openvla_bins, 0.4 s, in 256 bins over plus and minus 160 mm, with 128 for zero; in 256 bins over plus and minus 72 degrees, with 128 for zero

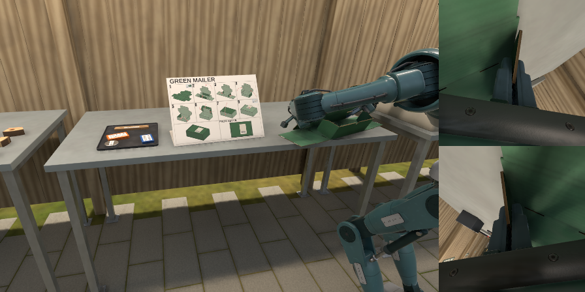R 699 -171 1430, -76 53 37, 42 84 -35, 3. L 399 -104 1280, 32 31 89, -31 -86 41, 3. Base. Camera 475, 1 -91 -42

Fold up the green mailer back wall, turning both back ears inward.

130 132 124 143 127 134 9 130 132 125 141 124 136 9 128 128 128
